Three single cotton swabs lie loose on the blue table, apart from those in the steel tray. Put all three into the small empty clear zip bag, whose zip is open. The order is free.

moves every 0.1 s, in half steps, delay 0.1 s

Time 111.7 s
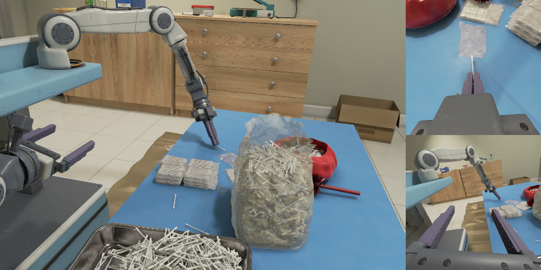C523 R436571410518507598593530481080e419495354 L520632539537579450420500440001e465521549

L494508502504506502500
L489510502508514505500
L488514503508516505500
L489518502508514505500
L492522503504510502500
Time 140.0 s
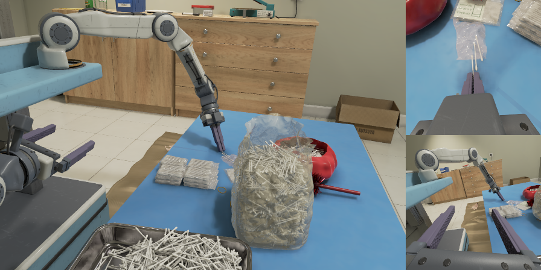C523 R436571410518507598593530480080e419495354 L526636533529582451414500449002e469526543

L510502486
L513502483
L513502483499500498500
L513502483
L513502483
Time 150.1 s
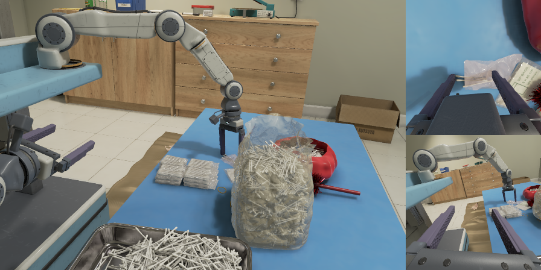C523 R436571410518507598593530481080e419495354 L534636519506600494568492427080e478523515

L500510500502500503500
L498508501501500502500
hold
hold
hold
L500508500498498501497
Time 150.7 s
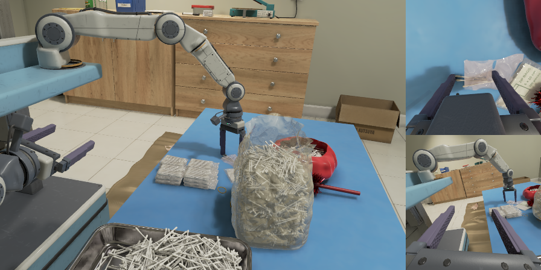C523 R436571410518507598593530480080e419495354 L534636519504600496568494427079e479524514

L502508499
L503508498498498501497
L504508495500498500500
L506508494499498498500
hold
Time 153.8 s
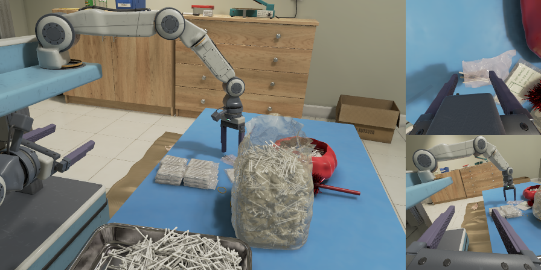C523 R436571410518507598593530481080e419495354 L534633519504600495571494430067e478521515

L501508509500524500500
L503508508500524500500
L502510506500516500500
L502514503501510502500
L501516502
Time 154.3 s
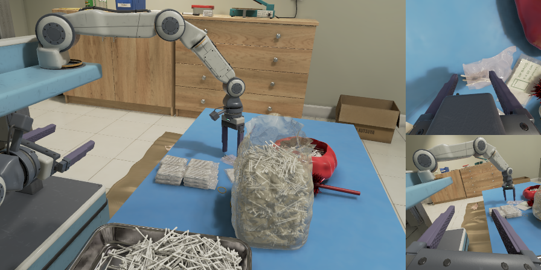C523 R436571410518507598593530480080e419495354 L534634521504600495560493420067e478523516

L502518499
L502518499
L502518499
L503514501
hold
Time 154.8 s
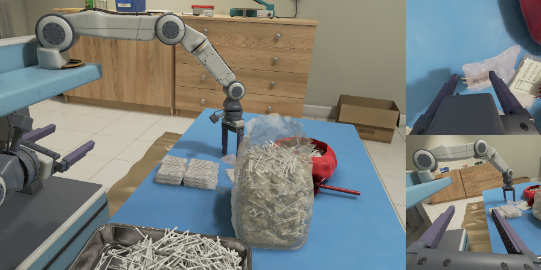C523 R436571410518507598593530480080e419495354 L534637521503600495559494419067e478525516

hold
hold
hold
hold
L502508499499496498500
L501508497499492498500
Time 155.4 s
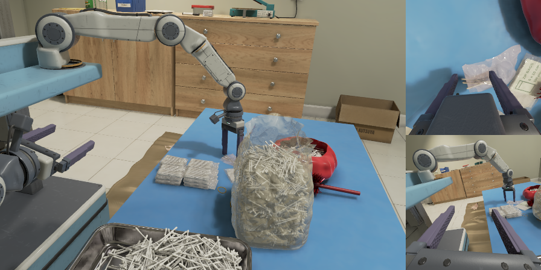C523 R436571410518507598593530480080e419495354 L534637521503600496559495420067e479525515

L498508497500486500500
L495508496500484500500
L494508494498484501500
L494506494498486501500
hold
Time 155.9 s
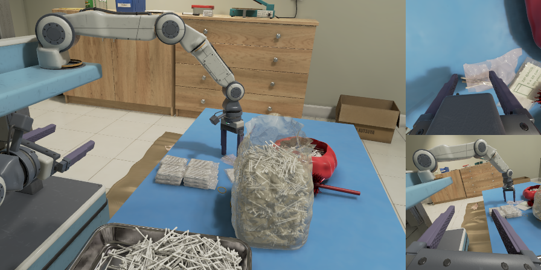C523 R436571410518507598593530481080e419495354 L533637521504600496567495426067e479524515

hold
hold
hold
hold
L502506499
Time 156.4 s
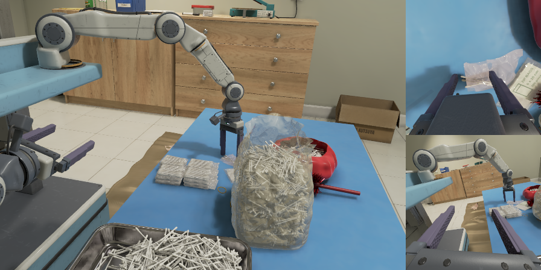C523 R436571410518507598593530480080e419495354 L533637520504600496568495427067e479524515

hold
L502506499500498500497
hold
L503506498499496498497
L504506495
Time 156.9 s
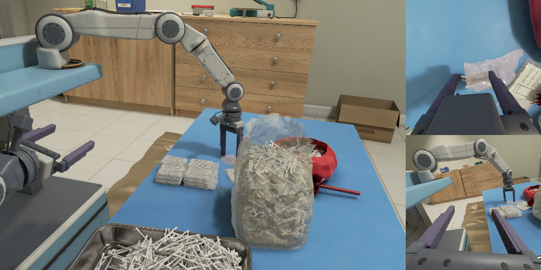C523 R436571410518507598593530481080e419495354 L533637520504600497569495428062e479524515

L504506495497494499497
L506508494
L504508495499494498497
L504508495
L506508494499496498497
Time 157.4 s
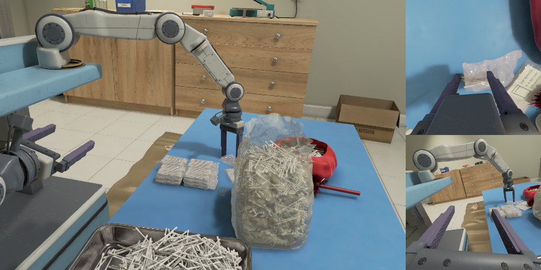C523 R436571410518507598593530481080e419495354 L533637520504600497571495430057e479524515

L506508494497496499500
L507508493497494499500
hold
hold
hold
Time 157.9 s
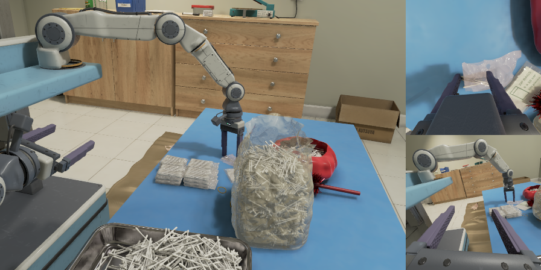C523 R436571410518507598593530480080e419495354 L533637520504600496573495432055e479524514

L506508494499498498497
hold
hold
hold
hold
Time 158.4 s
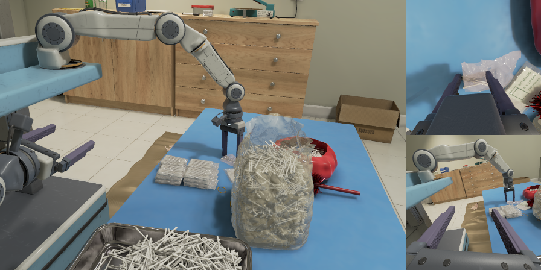C523 R436571410518507598593530480080e419495354 L534637519504600497573495432053e479524514

hold
L504508495496500498497
hold
L504508495496500498497
hold
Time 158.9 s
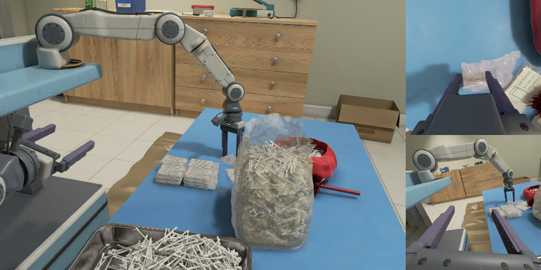C523 R436571410518507598593530480080e419495354 L533637519504600496573494432049e479524514

hold
L506508494499498498500
hold
hold
hold
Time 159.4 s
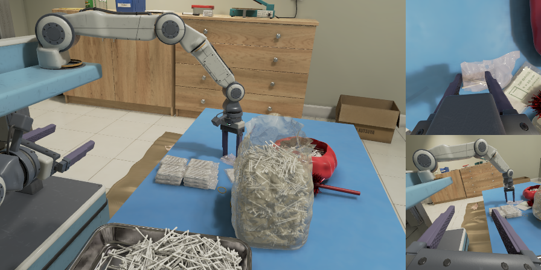C523 R436571410518507598593530481080e419495354 L534637519504600497574495433049e479524514

hold
hold
hold
hold
hold
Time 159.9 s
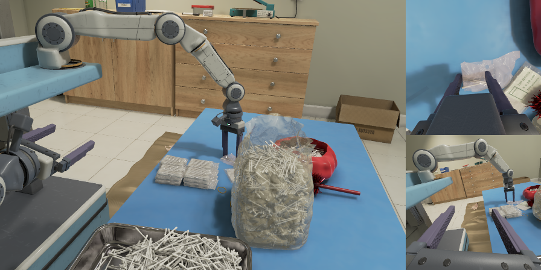C523 R436571410518507598593530480080e419495354 L534637519504600497574495433049e479524514

hold
hold
hold
hold
hold
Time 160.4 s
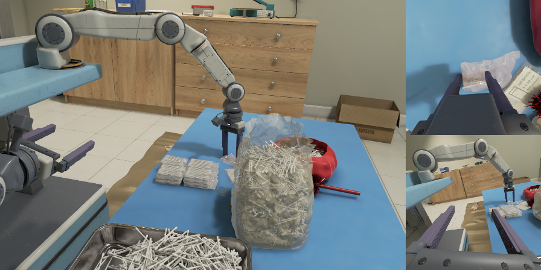C523 R436571410518507598593530481080e419495354 L534637519504600497574495433049e479524514

hold
hold
L502504496
L500502500
L498492501
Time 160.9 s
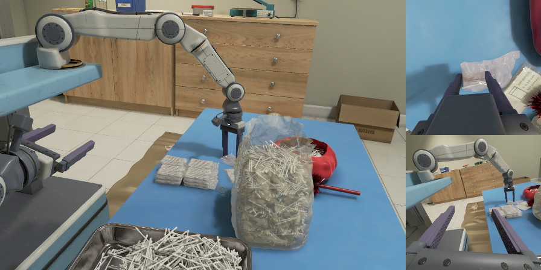C523 R436571410518507598593530480080e419495354 L534637519504600496574494433048e479524514

L498484504499502498500
L494482499499506498500
L487486494500512500500
L478494488498516501500
L473498484497522499500
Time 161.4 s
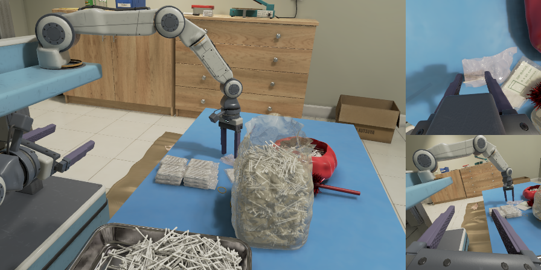C523 R436571410518507598593530481080e419495354 L531633518505600495570493429048e478518514

L472502482497522499500
L473504484499520498500
L484504489499514498500
hold
hold
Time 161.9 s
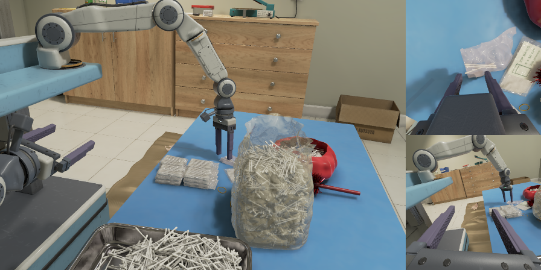C523 R436571410518507598593530481080e419495354 L526633515505600493560491421048e478514514

hold
hold
L501508502501506502500
L502510503500512500500
L502514503500514500500
L504514502500510500500
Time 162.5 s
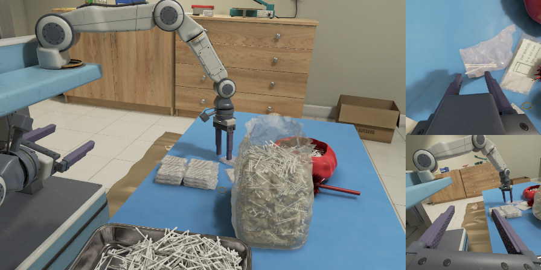C523 R436571410518507598593530480080e419495354 L526634516505600493556491418048e478515514

L503516501
L503516501501502502500
L500518500
L502516499503500501500
L502512499
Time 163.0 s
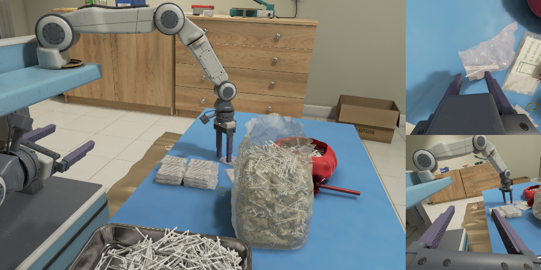C523 R436571410518507598593530480080e419495354 L526636516504600493554492416048e478518514

hold
hold
L502508499498500501497
L503508498
L503508498500500500497
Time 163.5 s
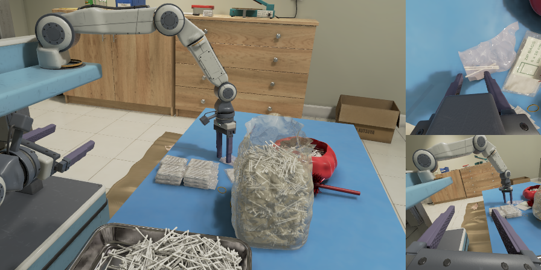C523 R436571410518507598593530481080e419495354 L526637516503600494554493416045e478518514

hold
L504508495499500498497
hold
L504508495497500499497
hold
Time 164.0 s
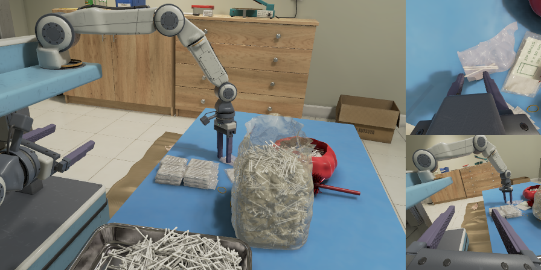C523 R436571410518507598593530481080e419495354 L527637516504600494554493416038e478518513

L504508495500500500497
hold
L505508492
L505508492497500499500
hold
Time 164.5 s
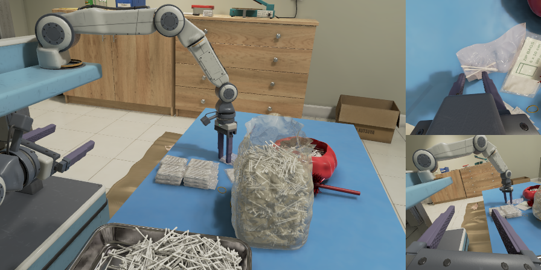C523 R436571410518507598593530480080e419495354 L527637515504600495554494416036e478519513

L502508496
hold
hold
hold
hold
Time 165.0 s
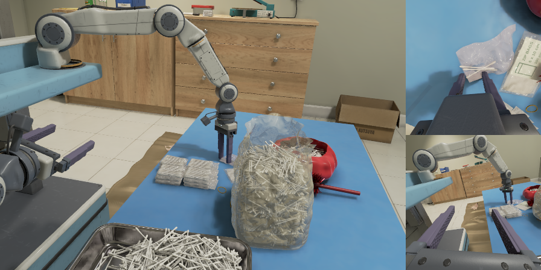C523 R436571410518507598593530480080e419495354 L527637515504600494554493416036e478519513

hold
hold
hold
hold
hold
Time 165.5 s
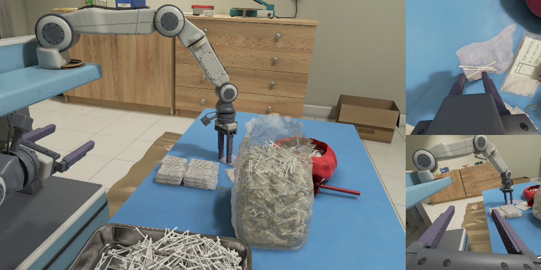C523 R436571410518507598593530480080e419495354 L527637515504600494554493416036e478519513

hold
hold
hold
L502508499
L498508501
L497506502
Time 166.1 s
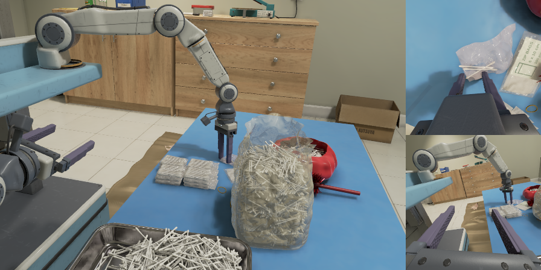C523 R436571410518507598593530480080e419495354 L527637515504600494554493416036e478519513

L495506503
L493506504
L493504504
L494496506
L494488506
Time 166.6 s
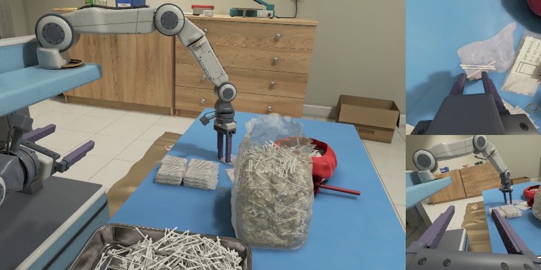C523 R436571410518507598593530480080e419495354 L526637515504600494554492416035e478517514

L497478507
L496478505
L498486504
hold
hold
